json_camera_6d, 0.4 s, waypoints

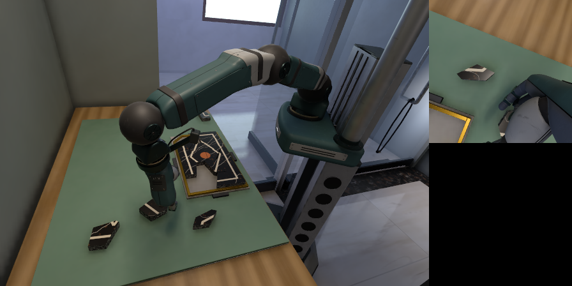R -100 117 574, 7 19 98, -2 98 -19, 39, tips 15 10 124, 15 84 125, 6 43 74. Base. Camera 515, 11 -82 -56
{"arm": {"position": [-0.100, 0.117, 0.574], "rotation": [0.998, 0.009, -0.070, -0.022, 0.981, -0.191], "gripper": 0.039, "thumb": [0.015, 0.010, 0.124], "index": [0.015, 0.084, 0.125], "middle": [0.006, 0.043, 0.074]}, "base": [0.000, 0.000, 0.000]}

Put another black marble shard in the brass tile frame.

{"arm": {"position": [-0.143, 0.129, 0.549], "rotation": [0.856, 0.386, -0.345, -0.494, 0.807, -0.324], "gripper": 0.039, "thumb": [0.015, 0.009, 0.124], "index": [0.015, 0.084, 0.125], "middle": [0.006, 0.043, 0.074]}, "base": [0.000, 0.000, 0.000]}
